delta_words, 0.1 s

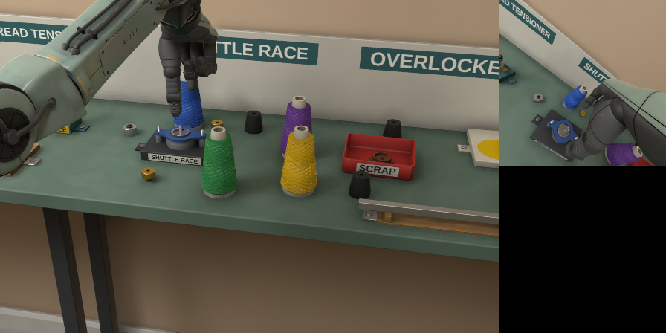R -108 432 1001, 0 100 1, 18 -1 98, 57, tips 19 3 149, 20 106 150, 8 52 89, -13 49 79. Camera 546, 0 50 87, 100 -1 0

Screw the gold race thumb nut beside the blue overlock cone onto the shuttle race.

R right 8 up 3 away 11 close 13t500509500i500489500m500500500r500500499
